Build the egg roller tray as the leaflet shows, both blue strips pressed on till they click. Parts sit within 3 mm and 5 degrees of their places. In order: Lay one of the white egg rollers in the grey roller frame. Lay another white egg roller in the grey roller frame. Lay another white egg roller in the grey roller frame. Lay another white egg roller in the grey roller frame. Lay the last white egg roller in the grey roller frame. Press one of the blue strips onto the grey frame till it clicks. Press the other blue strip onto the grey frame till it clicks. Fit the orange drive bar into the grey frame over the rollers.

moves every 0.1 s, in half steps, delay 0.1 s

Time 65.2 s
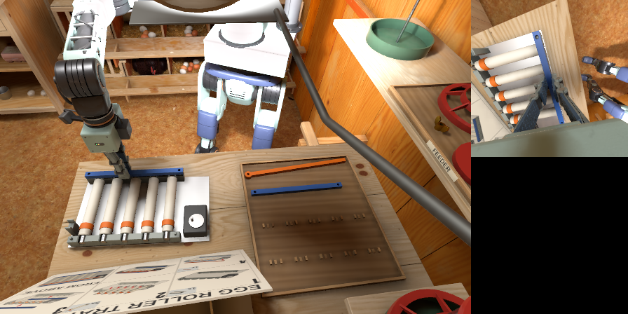C551 R434648355500600500493500600013e423576443

hold
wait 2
R500508500
R500516500e500514500
R500522500
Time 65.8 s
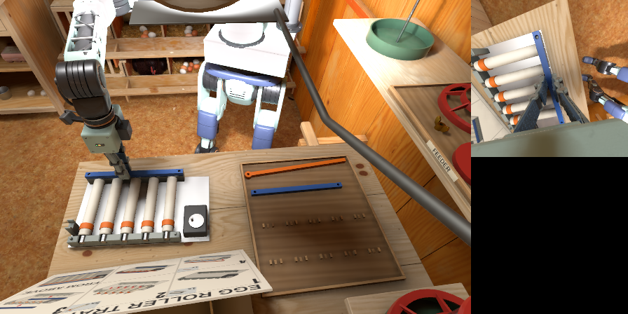C551 R434648355499600500493500600013e423576443

R500528500
hold
hold
R500510500
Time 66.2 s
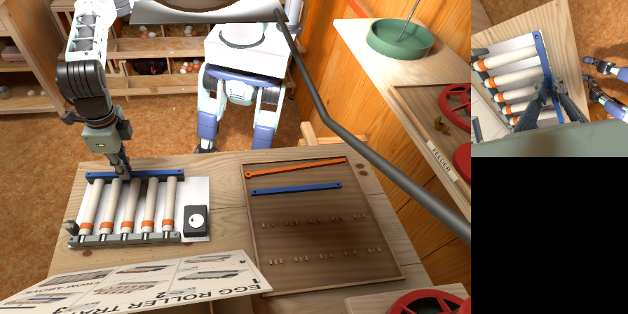C551 R434649355499600499493501600013e423577443

R500498500
R500494500
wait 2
R500500500500500500500
hold
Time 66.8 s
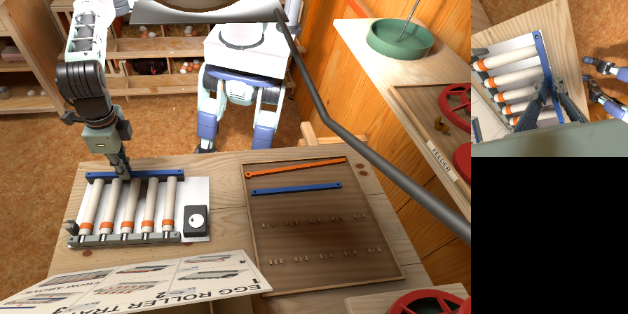C551 R434649355499600500493500600013e423576443

hold
hold
R500500500500500500510
R500500500500500500509
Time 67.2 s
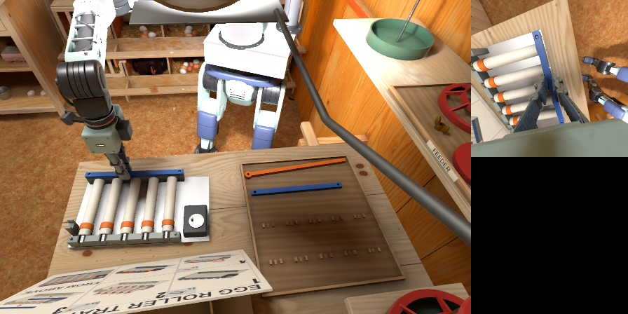C551 R434649355499600500493500600013e423576443

hold
hold
R501494502
R501478502
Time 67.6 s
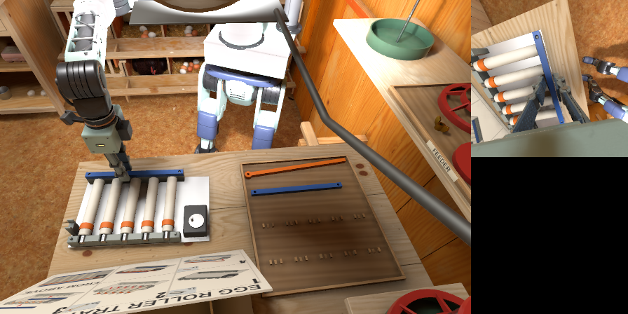C551 R434648355499600500493500600022e423576443

R500464500
R504460499e501484498
R516468499
R543484497
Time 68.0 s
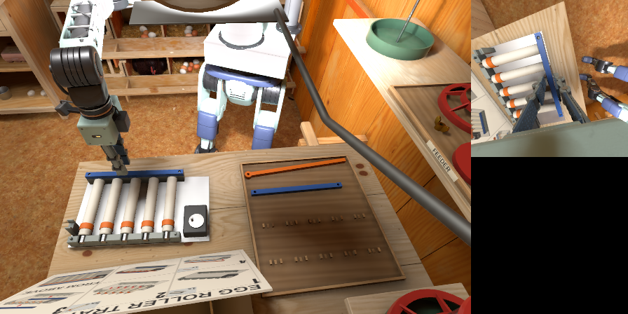C551 R435641356499600500493500600022e423573443

R574494494e505496482
R603498494499498498500e509500468
R619500493e514498456
R625500493502498499500e518494449
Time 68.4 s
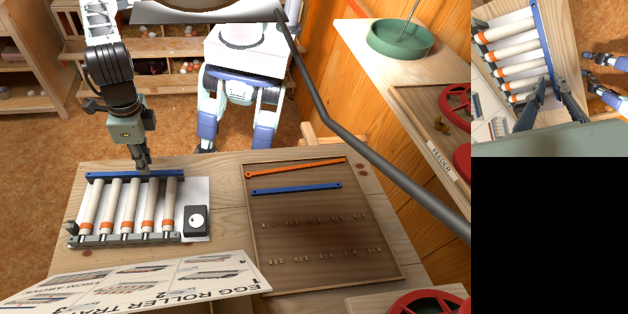C551 R452640355500600499493501600022e424572439

R627500492e522498441
R627500492499498498500e527498437
R629500492499498498500e533496431
R627500492499498498500e538500428
